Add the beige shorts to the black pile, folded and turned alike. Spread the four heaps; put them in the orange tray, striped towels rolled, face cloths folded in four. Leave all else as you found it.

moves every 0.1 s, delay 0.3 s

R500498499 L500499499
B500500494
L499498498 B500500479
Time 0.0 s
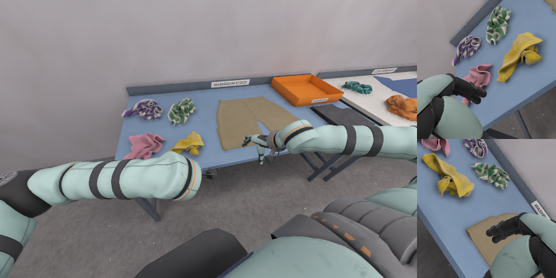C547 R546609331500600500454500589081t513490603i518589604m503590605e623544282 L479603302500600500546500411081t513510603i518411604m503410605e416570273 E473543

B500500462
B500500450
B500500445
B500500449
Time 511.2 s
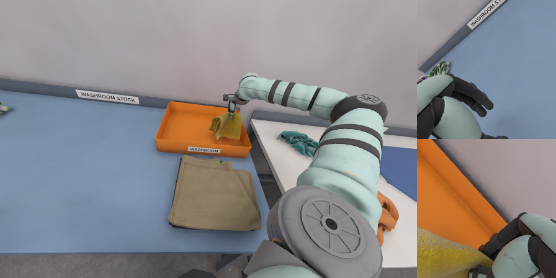C540 R538586396500600500496500600004t512524604i518540605m504541606e592531320 L382586274500600500546500411038t513486604i518436605m503436605e383545179 E457532

R500513503
R499512505
R500511506
R500509508499501500500
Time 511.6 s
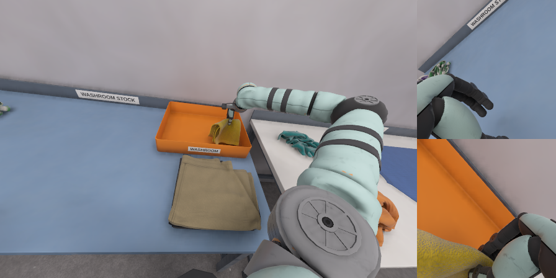C540 R538594394500600500496500600004t512524604i518540605m504541606e592532320 L382586274500600500546500411038t513486604i518436605m503436605e383545179 E457532

R500508510
R500507512499501500500
R499507512498502500500
R499507512498502500500e484502511
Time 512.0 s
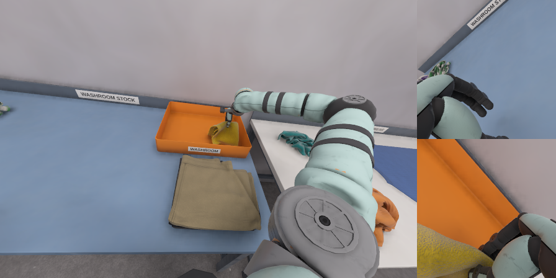C540 R538599397500600498496502600004t512524604i518540605m504541606e589533323 L382586274500600500546500411038t513486604i518436605m503436605e383545179 E457532

R500507512499502500500
R500506512499501500500
R500507512498501500500
R499506512498502500500
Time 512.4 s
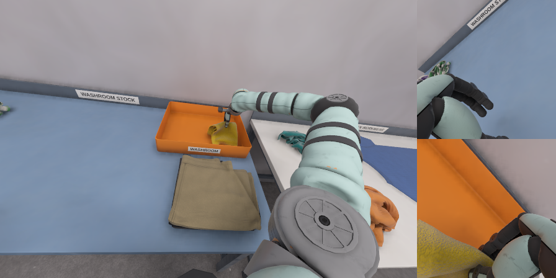C540 R537604403500600495499505600004t511524604i518540605m504541606e584535327 L382586274500600500546500411038t513486604i518436605m503436605e383545179 E457532

R500507512498502500500i496474483
R500507512
R499507512499501500500
R500507512497502500500
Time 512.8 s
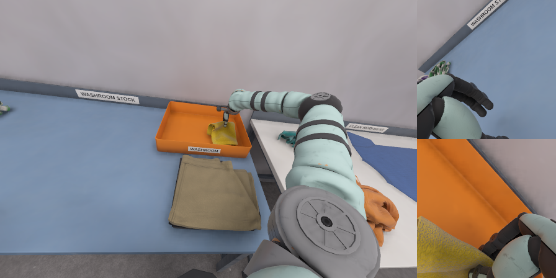C540 R537608409500600491501509600004t511524604i518540605m504541606e578537331 L382586274500600500546500411038t513486604i518436605m503436605e383545179 E457532

R500508513496503500500
R500509513496503500500
R499508513497502500500
R499507511497502500500
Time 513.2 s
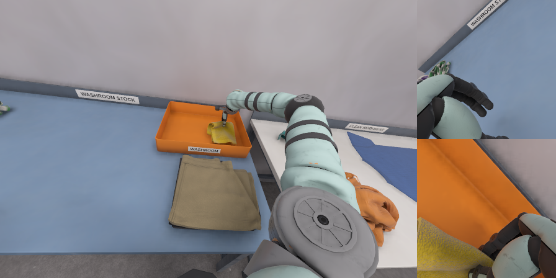C540 R537612415499599487503513599004t511524604i518540605m504541606e571541335 L382586274500600500546500411038t513486604i518436605m503436605e383545179 E457532

R500506507496502500500
R501505506496502500500
R500504505497503500500
R500503502498502500500
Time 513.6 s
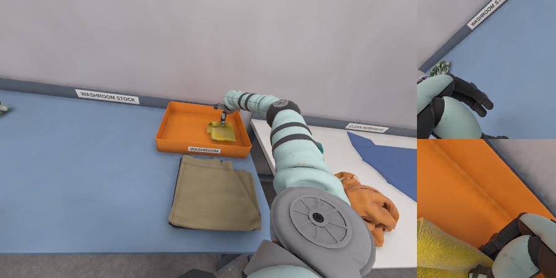C540 R537616420499598482506518598004t511524604i518540605m504540606e561548338 L382586274500600500546500411038t513486604i518436605m503436605e383545178 E457532

hold
hold
hold
hold
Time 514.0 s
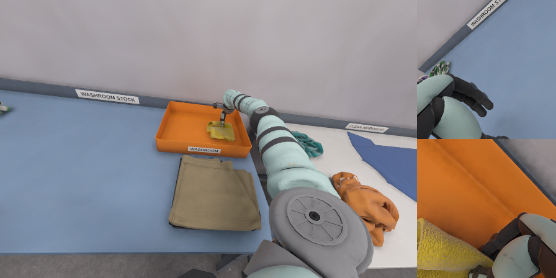C540 R537619423497597475510525596004t511524604i518539605m504540606e552556340 L382586274500600500546500411038t513486604i518436605m503436605e383545178 E457532

Rt507540480i496475484
Rt505530488i498487492m500495495
Rt502504499i500512501m499516500
Rt502484501i500529502m500530500
Rt502479500i500531500m501527499
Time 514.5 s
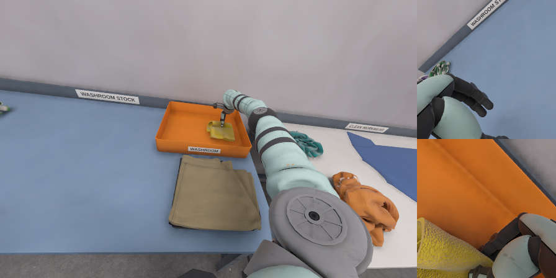C540 R537619423497597476510525596004t511523604i518539605m504540606e551556340 L382586274500600500546500411038t513486604i518436605m503436605e383545178 E457532

Rt502477500i499528498m501519498
Rt500488499i499512498m501509498
Rt500497500i500503500m500504500
Rt499502500
